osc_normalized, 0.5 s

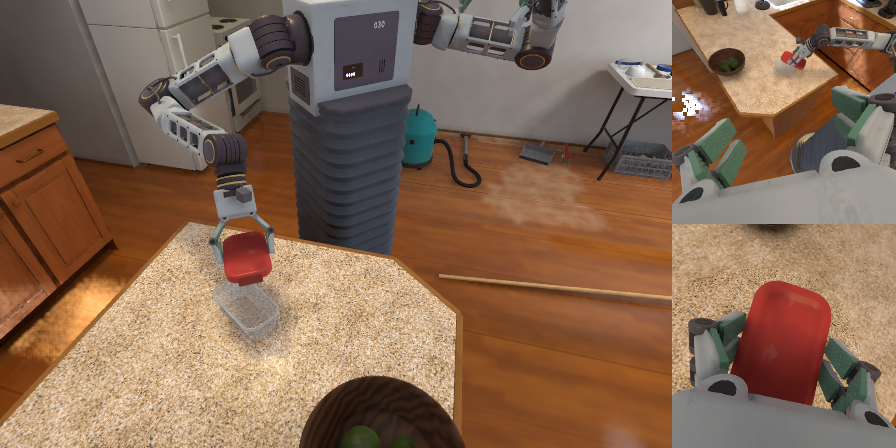R 438 -515 140, 59 -13 -80, -22 -98 -1, 97. L 420 96 548, 9 -74 -66, -91 -34 26, 112. Camera 1057 -639 714, -67 38 -63, 50 87 0

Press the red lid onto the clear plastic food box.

[0.170, -0.173, -0.004, -0.006, -0.220, 0.526, -0.46, -0.001, -0.002, 0.000, 0.000, 0.000, 0.000, -1.00]
